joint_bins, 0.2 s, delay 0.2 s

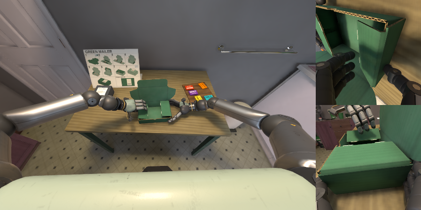R joints 50 46 -82 76 -27 46 124, 538 -86 836, 2 96 -27, 100 -2 0, 126, tips 0 -85 139, 23 82 142, 0 78 145, -23 75 146. L joints 64 56 -87 112 -35 -13 48, 540 102 868, 36 -56 -75, 0 80 -60, 55, tips 0 39 145, 23 -34 147, 0 -34 147, -23 -34 147. Torso joints 742. Base. Camera 128 -3 1460, 59 -2 -80, -3 -100 0

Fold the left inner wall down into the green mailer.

129 128 127 127 127 129 128 250 128 135 130 128 125 129 128 124 129 128 123 129 128 128 128 128 128 128 128 82 128 128 128 128 128 128 128 128 128 128 128 128 128 128 128 128
